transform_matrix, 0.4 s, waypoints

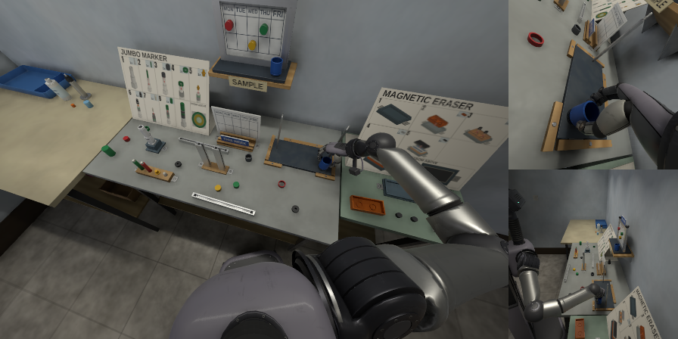R 420 -365 857, 0 0 -100, 85 53 0, 32, tips 13 16 104, 20 61 105, 5 61 105, -9 36 48. Base. Head -12 59. Camera 117 -17 1409, 51 -10 -86, -20 -98 0
matrix: -0.528 0.850 0.001 0.420 0.850 0.528 -0.001 -0.365 -0.001 0.000 -1.000 0.857; gripper: 0.032; thumb: 0.013 0.016 0.104; index: 0.020 0.061 0.105; middle: 0.005 0.061 0.105; ring: -0.009 0.036 0.048
base: 0.000 0.000 0.000
head: -0.206 1.028

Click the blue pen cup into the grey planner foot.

matrix: -0.527 0.850 0.002 0.421 0.850 0.527 -0.001 -0.365 -0.002 0.001 -1.000 0.850; gripper: 0.017; thumb: 0.013 0.023 0.103; index: 0.020 0.057 0.104; middle: 0.005 0.057 0.104
